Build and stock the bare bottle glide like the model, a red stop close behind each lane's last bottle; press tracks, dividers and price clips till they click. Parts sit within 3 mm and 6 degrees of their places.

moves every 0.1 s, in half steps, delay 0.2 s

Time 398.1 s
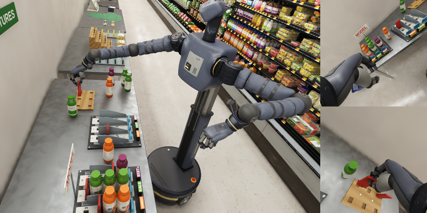C536 R400676525499600500402499481003t515537624i524553626m506555626r491540557l479540552e475635593 L577652396501600500599499516018t515470624i524436625m506437625r490459566l479461559e674603427

R572498414
R562502405499498497500r500502499l500501499
R557504403e496510435
R557504403501496498500
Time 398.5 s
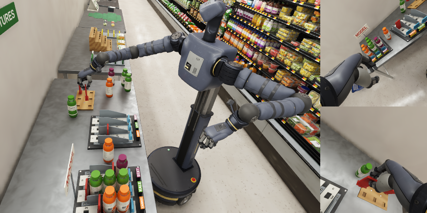C536 R415676508500600500402500480003t515536624i525553626m507555626r490542557l478541551e475639585 L577652396501600500599499516018t515470624i524436625m506437625r490459566l479461559e674603427

R560502406
R564502410
R567508418
R564536435500502500500
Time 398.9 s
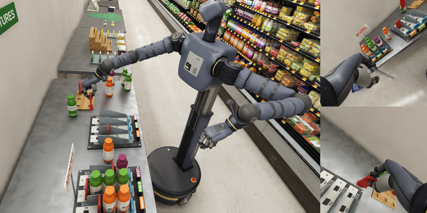C536 R428676487501600500402501479003t515536624i525553626m507555626r490543556l478542551e476641569 L577652396501600500599499516018t515470624i524436625m506437625r490459566l479461559e674603427

R554568454e522530466
R533588475e523532484
R514588489497500501500e522532495
R503570497e518524499
